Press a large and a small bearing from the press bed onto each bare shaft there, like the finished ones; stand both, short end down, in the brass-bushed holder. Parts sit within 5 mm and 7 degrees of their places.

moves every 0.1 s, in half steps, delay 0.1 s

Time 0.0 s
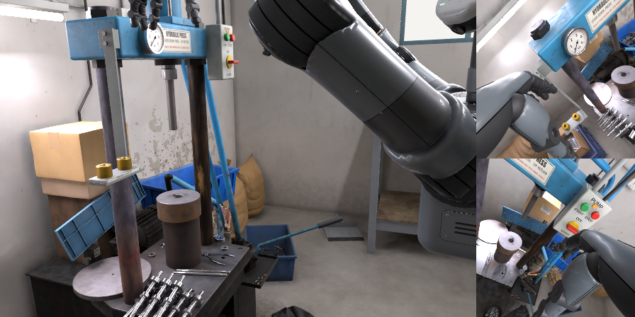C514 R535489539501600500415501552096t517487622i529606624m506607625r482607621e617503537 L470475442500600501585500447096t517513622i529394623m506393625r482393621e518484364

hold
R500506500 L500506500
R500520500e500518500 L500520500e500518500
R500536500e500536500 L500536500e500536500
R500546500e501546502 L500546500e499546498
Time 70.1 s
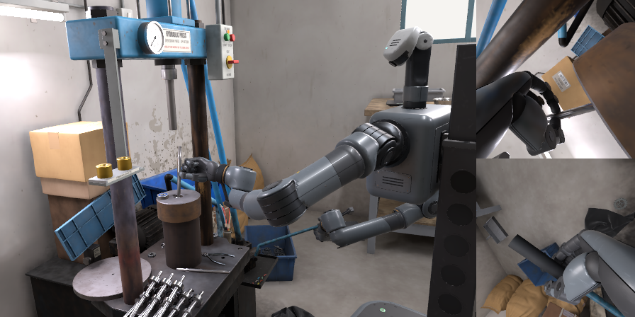C514 R581661617483500598520598503018t517530623i525564624m506564624r486564621e665624573 L447580551406488469529511405000t517466608i525446609m506455563r486457556e522576457

L503508516477502506500
L503508513478500505500e493494511
L502508512481500505500e493494508
L502508509485500504500e495496507
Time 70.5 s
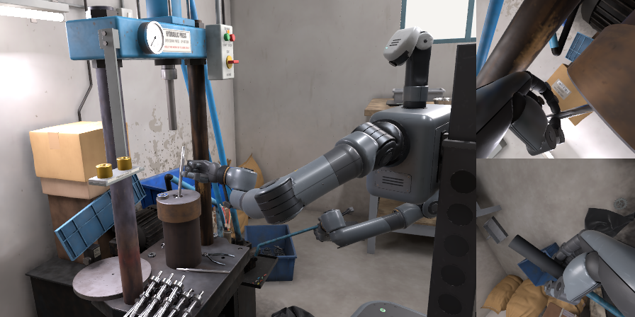C514 R581661617483500598520598503018t517530623i525564624m506564624r486564621e665624573 L448581554406479473529496404000t517466608i525446609m506455563r486457556e521575460

L501506504491500502500
hold
hold
L500500500501502502500
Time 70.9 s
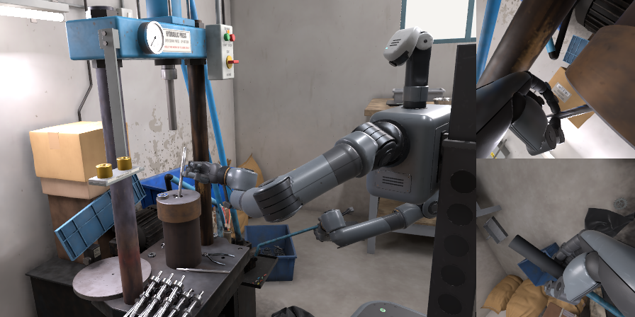C514 R581661617483500598520598503018t517530623i525564624m506564624r486564621e665624573 L448582555406477473529493405000t517466608i525446609m506455563r486457556e520575460

L501498502
L502498503497508500500
L505498506492516496500
L505500506488522492500
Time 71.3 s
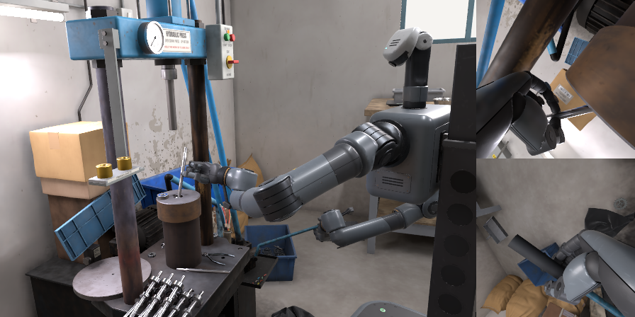C514 R581661617483500598520598503018t517530623i525564624m506564624r486564621e665624573 L449582556405477480523490403000t517466608i525446609m506455563r486457556e521572458

L504500505484526490500
L504500505485526491500
L504500505488520492500
L501500504493510495500
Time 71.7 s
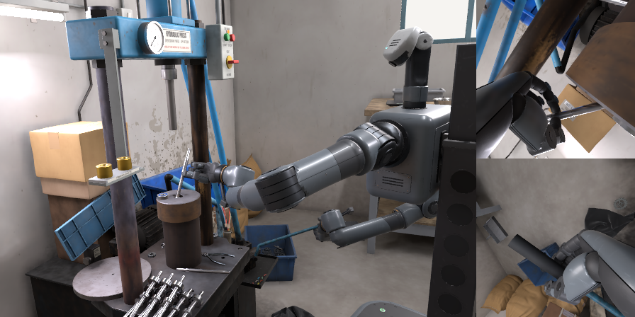C514 R581661617482500598520598503018t517530623i525564624m506564624r486564621e665624573 L450582558402482497506480402000t518466608i525446609m506455563r486457556e521566453

hold
hold
hold
L504500499
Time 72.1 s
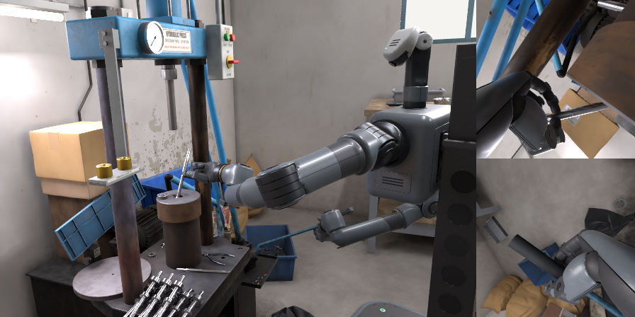C514 R581661617483500598520598503018t517530623i525564624m506564624r486564621e665624573 L449583558401484500503478403000t518466608i525446609m506455563r486457556e521564452

hold
L506500498
L507500499
hold
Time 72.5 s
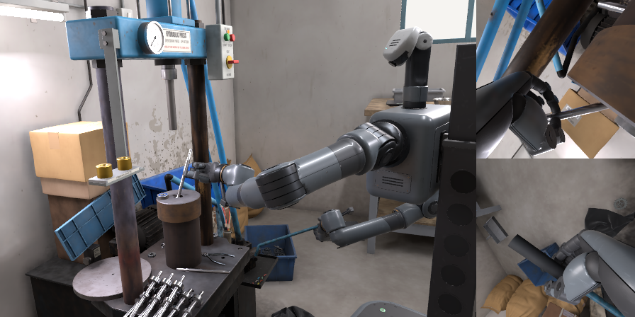C514 R581661617483500598520598503018t517530623i525564624m506564624r486564621e665624573 L450583558401483500503478402000t518466608i525446609m506455563r486457556e522564452

hold
Li499508494
hold
hold
L502498499
